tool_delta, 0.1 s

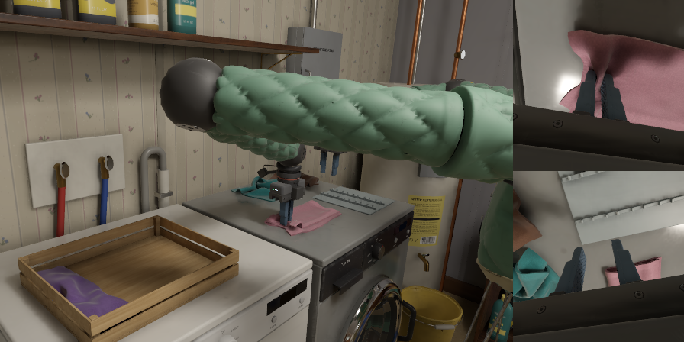R 270 342 1320, 0 100 0, 75 0 -67, 35. L 103 430 1059, 0 100 0, 67 0 75, 9. Base. Camera 449, 1 26 97, 100 -4 0

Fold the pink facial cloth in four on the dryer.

R500500500 L501499494499499500499 B500500500
